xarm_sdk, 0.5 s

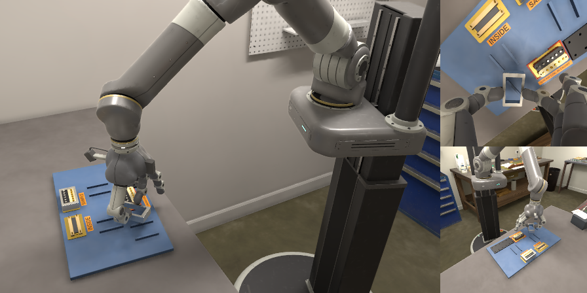R 605 192 942, -1 -3 -100, -41 -91 3, 33, tips 0 -30 158, 30 98 175, 0 26 161, -30 95 176. Base. Camera 514 966 1566, -13 -85 -51, -99 12 4
arm.set_servo_cartesian([604.9, 191.9, 941.7, 178.1, 0.0, -24.0])
arm.set_gripper_position(182)
arm.move_thumb(0.0, -29.9, 158.3)
arm.move_index(30.3, 98.5, 174.6)
arm.move_middle(0.0, 26.0, 160.7)
arm.move_ring(-30.3, 94.9, 176.3)
base.move(0.0, 0.0, 0.0)

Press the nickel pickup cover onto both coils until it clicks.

arm.set_servo_cartesian([618.3, 116.5, 943.5, 177.8, -0.1, -62.4])
arm.set_gripper_position(101)
arm.move_thumb(0.0, -24.1, 156.0)
arm.move_index(30.3, 94.5, 176.0)
arm.move_middle(0.0, 17.5, 157.1)
arm.move_ring(-30.3, 94.9, 176.2)
base.move(0.1, 0.0, 0.0)
